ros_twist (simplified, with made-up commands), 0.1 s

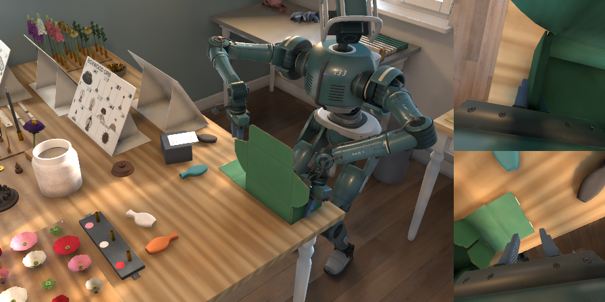R 429 -168 109, -1 -1 -100, -35 -93 1, 41. L 497 230 20, 32 -4 -95, -9 -100 1, 9. Base. Camera 1521 891 1109, -57 -59 -57, -72 70 0

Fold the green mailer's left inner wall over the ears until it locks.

right_twist: {linear: {x: 0.057, y: -0.018, z: -0.118}, angular: {x: 0.03, y: -0.03, z: 0.69}}
right_gripper: {position: 0.041}
left_twist: {linear: {x: 0.000, y: 0.000, z: 0.000}, angular: {x: 0.00, y: 0.00, z: 0.00}}
left_gripper: {position: 0.000}
cmd_vel: {linear: {x: 0.000, y: 0.000}, angular: {z: 0.00}}
